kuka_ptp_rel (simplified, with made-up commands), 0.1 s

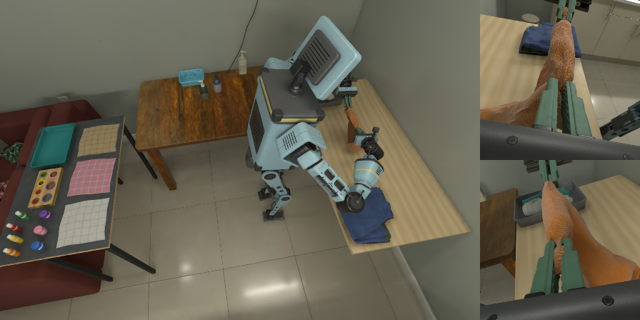R joints 58 52 -55 116 -68 41 -48, 419 -77 1084, 12 94 -33, 99 -12 1, 5. L joints 76 53 -73 99 -38 55 -77, 438 112 1084, -12 -94 -32, -99 13 0, 7. Torso joints 505. Base. Camera -341 -901 2207, 5 55 -83, 99 -15 -4

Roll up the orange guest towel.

R: PTP_REL {A1 0.90, A2 -0.56, A3 0.89, A4 -0.71, A5 1.47, A6 1.15, A7 -0.17}
R: GRIP(3.0)
L: PTP_REL {A1 1.13, A2 0.61, A3 -0.23, A4 0.65, A5 1.35, A6 -0.76, A7 0.26}
L: GRIP(6.1)
